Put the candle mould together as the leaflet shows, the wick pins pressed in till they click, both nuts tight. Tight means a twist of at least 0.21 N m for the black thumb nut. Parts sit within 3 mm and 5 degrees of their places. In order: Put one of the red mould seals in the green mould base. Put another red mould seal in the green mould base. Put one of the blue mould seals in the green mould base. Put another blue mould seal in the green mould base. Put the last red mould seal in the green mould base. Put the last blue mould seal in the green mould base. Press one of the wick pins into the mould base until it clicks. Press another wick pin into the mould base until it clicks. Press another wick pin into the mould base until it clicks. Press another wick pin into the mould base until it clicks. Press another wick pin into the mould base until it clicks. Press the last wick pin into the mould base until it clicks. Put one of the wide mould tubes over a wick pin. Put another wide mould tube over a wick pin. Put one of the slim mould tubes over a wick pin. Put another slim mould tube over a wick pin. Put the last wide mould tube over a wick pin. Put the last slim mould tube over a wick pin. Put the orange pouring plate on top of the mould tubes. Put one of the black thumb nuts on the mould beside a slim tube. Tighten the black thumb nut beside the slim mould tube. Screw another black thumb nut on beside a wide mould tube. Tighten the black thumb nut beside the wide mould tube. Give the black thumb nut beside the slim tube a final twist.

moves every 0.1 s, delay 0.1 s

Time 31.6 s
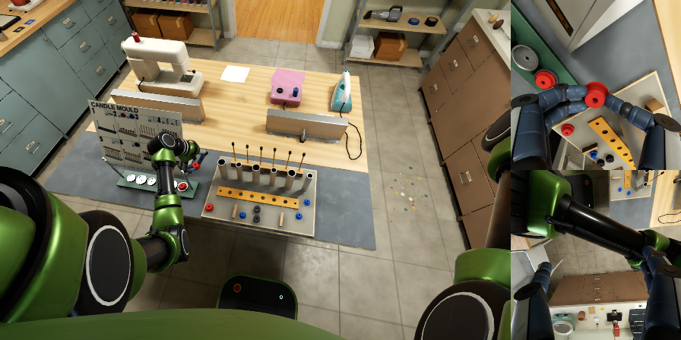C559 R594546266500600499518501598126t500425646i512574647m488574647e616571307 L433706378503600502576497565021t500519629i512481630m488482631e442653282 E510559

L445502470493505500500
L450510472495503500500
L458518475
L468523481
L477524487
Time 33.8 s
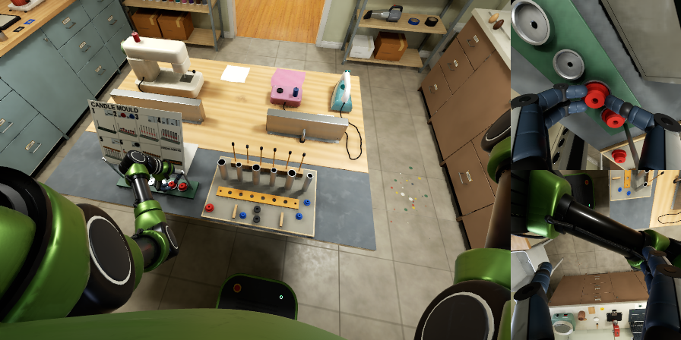C559 R594546266500600499518501598126t500425646i512574647m488574647e616571307 L407722363502600494580502560021t500519629i512481630m488482630e433652281 E510559

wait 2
L500501499t500497499i500503499m500502499
Lt500500501i500501500m500501500
Lt500502500i500499500m500499500
Lt500503500i500497500m500497500
L500496499t500505500i500495500m500496500
L501489499t500500501i500500501m500501500
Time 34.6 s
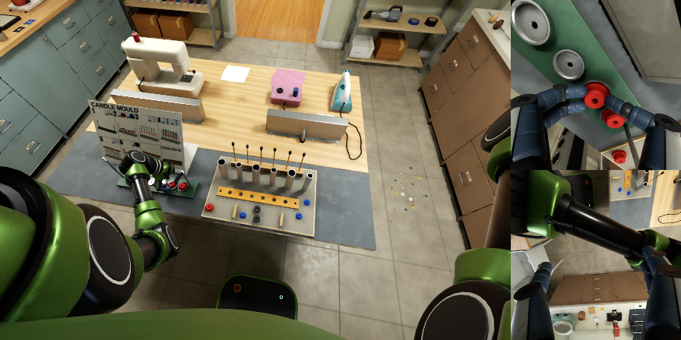C559 R594546266500600499518501598126t500425646i512574647m488574647e616571307 L407722364502600494580502560022t500520628i512480629m488481630e433652282 E510559

L504479501t500500501m500501500
L509471503t500498500i500501501
L520465507500501500500t500500501i500501500
L531461511500503500500m500499500
L544459517500508500500
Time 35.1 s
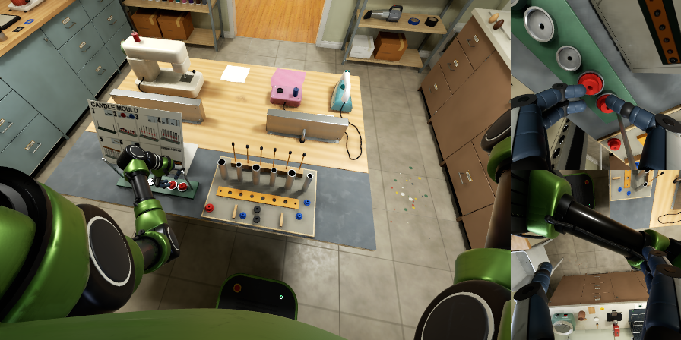C559 R594546266500600499518501598126t500425646i512574647m488574647e617571307 L410713365502600494580502560024t500521629i512479630m488481630e435652280 E510559

L553458520500513501500
L562460520500518501500
L568463516500520501500
L572470508500521501500
L575477500501521501500
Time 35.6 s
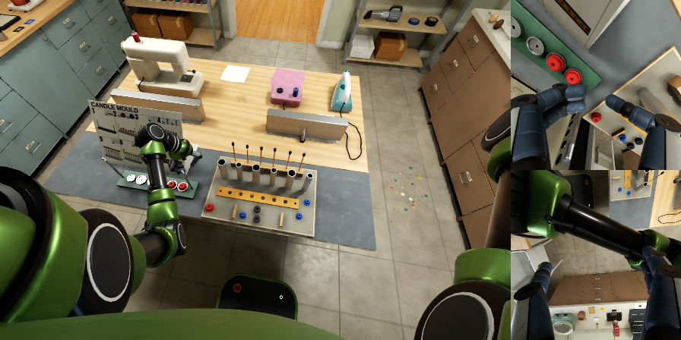C559 R594546266500600499518501598126t500425646i512574647m488574647e616571307 L433696372499600494590503544025t500521630i512480630m488480630e440652285 E510559

L577485490501522501500
L577492484501522501500
L576498478501522501500
L575502475501521501500
L574504471501520500500
